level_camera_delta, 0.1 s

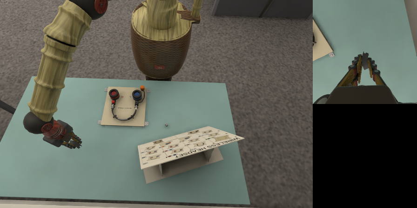R -380 786 195, -1 100 -1, -40 -1 -91, 19. Base. Camera 887, 2 88 47, 100 -2 0

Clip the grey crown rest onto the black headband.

R527494520501539499482 B500500500
